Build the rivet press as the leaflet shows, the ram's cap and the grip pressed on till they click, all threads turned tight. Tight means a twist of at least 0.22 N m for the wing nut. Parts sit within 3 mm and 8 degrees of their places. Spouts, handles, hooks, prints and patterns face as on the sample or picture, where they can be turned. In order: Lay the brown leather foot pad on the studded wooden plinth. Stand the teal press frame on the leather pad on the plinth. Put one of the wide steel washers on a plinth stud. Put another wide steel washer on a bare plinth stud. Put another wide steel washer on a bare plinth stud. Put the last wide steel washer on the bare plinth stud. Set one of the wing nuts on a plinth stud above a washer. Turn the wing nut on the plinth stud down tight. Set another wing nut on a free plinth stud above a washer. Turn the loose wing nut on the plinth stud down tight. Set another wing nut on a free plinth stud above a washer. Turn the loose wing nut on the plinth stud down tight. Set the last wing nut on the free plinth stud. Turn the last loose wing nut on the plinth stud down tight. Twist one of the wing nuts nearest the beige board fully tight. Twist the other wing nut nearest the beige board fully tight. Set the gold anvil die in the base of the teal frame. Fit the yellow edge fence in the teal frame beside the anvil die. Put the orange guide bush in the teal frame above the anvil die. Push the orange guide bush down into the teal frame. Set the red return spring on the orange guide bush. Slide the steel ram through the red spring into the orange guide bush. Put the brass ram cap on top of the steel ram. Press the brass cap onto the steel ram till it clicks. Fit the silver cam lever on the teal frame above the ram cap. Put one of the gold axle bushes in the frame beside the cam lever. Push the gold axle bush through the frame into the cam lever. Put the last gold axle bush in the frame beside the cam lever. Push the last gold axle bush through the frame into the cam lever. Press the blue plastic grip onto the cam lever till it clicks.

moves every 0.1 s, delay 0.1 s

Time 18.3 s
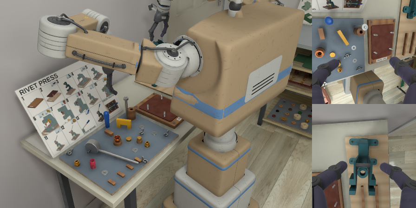C533 R502646625481597517568500573058t500462646i500537647e565570587 L468650515525591534555458572090t500554646i500447647e439572439

hold
R502499499
hold
hold
R502499498
L502499499
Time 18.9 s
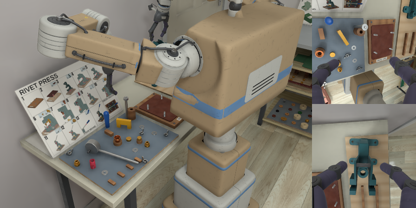C533 R502646625481597517568500573058t500462646i500537647e564570587 L468650515525591534555458572090t500554646i500447647e439572439

R503499498
hold
hold
hold
R502507499
R502515499
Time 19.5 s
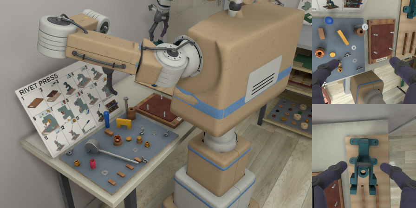C533 R502646624481597517568500573058t500462646i500537647e565569587 L468650515525591534555458572090t500554646i500447647e439573439

R503520500
R503520500
R502516499
R502511499
hold
